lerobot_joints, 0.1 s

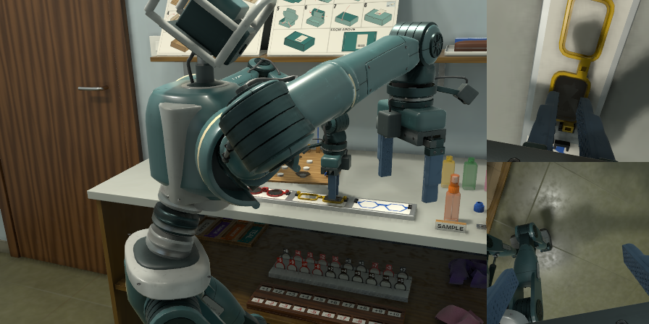R joints 36 117 -9 125 -54 100 -152, 252 -386 1087, 0 0 -100, -2 -100 0, 110. L joints 103 41 -117 112 -88 70 -152, 413 168 837, 0 1 -100, 65 76 1, 20. Torso joints 332. Base. Camera -191 -1003 1365, 27 91 -31, 95 -30 -5
{"right_j1.pos": 36.0, "right_j2.pos": 117.4, "right_j3.pos": -8.9, "right_j4.pos": 124.8, "right_j5.pos": -54.3, "right_j6.pos": 100.0, "right_j7.pos": -151.7, "right_grip.pos": 100, "left_j1.pos": 102.7, "left_j2.pos": 41.0, "left_j3.pos": -117.2, "left_j4.pos": 112.1, "left_j5.pos": -88.1, "left_j6.pos": 69.5, "left_j7.pos": -152.1, "left_grip.pos": 18, "t1.pos": 331.8, "forward.pos": 0.0, "left.pos": 0.0, "turn_left.pos": 0.0}

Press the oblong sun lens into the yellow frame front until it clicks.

{"right_j1.pos": 36.0, "right_j2.pos": 117.4, "right_j3.pos": -8.8, "right_j4.pos": 124.8, "right_j5.pos": -54.3, "right_j6.pos": 100.0, "right_j7.pos": -151.6, "right_grip.pos": 100, "left_j1.pos": 102.3, "left_j2.pos": 41.0, "left_j3.pos": -117.4, "left_j4.pos": 112.0, "left_j5.pos": -88.5, "left_j6.pos": 69.3, "left_j7.pos": -152.0, "left_grip.pos": 18, "t1.pos": 331.8, "forward.pos": -0.1, "left.pos": 0.1, "turn_left.pos": 0.0}
